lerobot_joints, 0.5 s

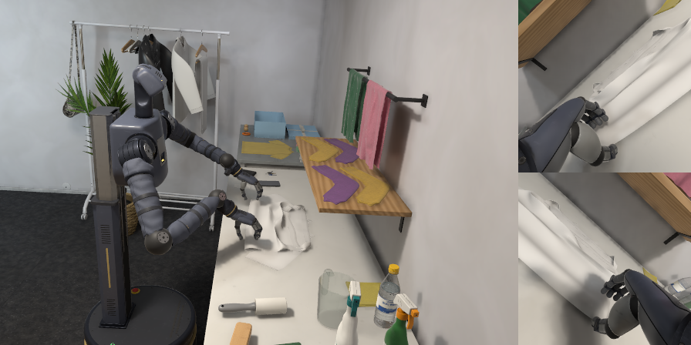R joints 24 39 -47 120 10 -74 49, 501 -164 157, 16 2 -99, 98 13 16, 44, tips 15 17 125, 20 76 126, 4 77 125, -13 77 122, -28 79 110. L joints 24 59 -48 118 21 -53 54, 508 231 157, 16 -2 -99, -98 12 -16, 44, tips 15 -17 125, 21 -76 125, 4 -77 125, -12 -77 122, -28 -79 109. Torso joints 689. Base. Camera 492 -1775 1042, 2 94 -35, 100 0 6
{"right_j1.pos": 24.0, "right_j2.pos": 38.8, "right_j3.pos": -47.2, "right_j4.pos": 120.4, "right_j5.pos": 10.0, "right_j6.pos": -73.5, "right_j7.pos": 49.3, "right_grip.pos": 46, "right_thumb_x.pos": 14.9, "right_thumb_y.pos": 17.0, "right_thumb_z.pos": 124.5, "right_index_x.pos": 20.5, "right_index_y.pos": 76.3, "right_index_z.pos": 125.8, "right_middle_x.pos": 4.2, "right_middle_y.pos": 76.6, "right_middle_z.pos": 125.0, "right_ring_x.pos": -12.5, "right_ring_y.pos": 77.1, "right_ring_z.pos": 121.7, "right_little_x.pos": -27.8, "right_little_y.pos": 79.4, "right_little_z.pos": 109.6, "left_j1.pos": 24.4, "left_j2.pos": 59.5, "left_j3.pos": -48.4, "left_j4.pos": 117.8, "left_j5.pos": 21.5, "left_j6.pos": -53.2, "left_j7.pos": 53.7, "left_grip.pos": 46, "left_thumb_x.pos": 15.0, "left_thumb_y.pos": -17.3, "left_thumb_z.pos": 124.5, "left_index_x.pos": 20.8, "left_index_y.pos": -76.5, "left_index_z.pos": 125.1, "left_middle_x.pos": 3.8, "left_middle_y.pos": -76.6, "left_middle_z.pos": 124.8, "left_ring_x.pos": -12.1, "left_ring_y.pos": -76.9, "left_ring_z.pos": 121.5, "left_little_x.pos": -27.6, "left_little_y.pos": -79.1, "left_little_z.pos": 109.3, "t1.pos": 688.9, "forward.pos": 0.0, "left.pos": 0.0, "turn_left.pos": 0.0}

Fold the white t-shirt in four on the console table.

{"right_j1.pos": 21.6, "right_j2.pos": 38.1, "right_j3.pos": -48.0, "right_j4.pos": 117.5, "right_j5.pos": 6.2, "right_j6.pos": -70.5, "right_j7.pos": 51.3, "right_grip.pos": 46, "right_thumb_x.pos": 15.0, "right_thumb_y.pos": 17.2, "right_thumb_z.pos": 124.5, "right_index_x.pos": 20.5, "right_index_y.pos": 75.6, "right_index_z.pos": 125.3, "right_middle_x.pos": 3.4, "right_middle_y.pos": 76.6, "right_middle_z.pos": 125.5, "right_ring_x.pos": -12.6, "right_ring_y.pos": 76.9, "right_ring_z.pos": 121.7, "right_little_x.pos": -27.8, "right_little_y.pos": 79.9, "right_little_z.pos": 109.6, "left_j1.pos": 23.9, "left_j2.pos": 57.2, "left_j3.pos": -50.5, "left_j4.pos": 114.0, "left_j5.pos": 17.4, "left_j6.pos": -51.5, "left_j7.pos": 56.2, "left_grip.pos": 46, "left_thumb_x.pos": 15.0, "left_thumb_y.pos": -16.7, "left_thumb_z.pos": 124.6, "left_index_x.pos": 21.3, "left_index_y.pos": -76.5, "left_index_z.pos": 125.2, "left_middle_x.pos": 3.8, "left_middle_y.pos": -76.6, "left_middle_z.pos": 124.6, "left_ring_x.pos": -12.1, "left_ring_y.pos": -76.8, "left_ring_z.pos": 121.5, "left_little_x.pos": -27.5, "left_little_y.pos": -79.0, "left_little_z.pos": 109.3, "t1.pos": 689.1, "forward.pos": 0.0, "left.pos": 0.0, "turn_left.pos": 0.0}
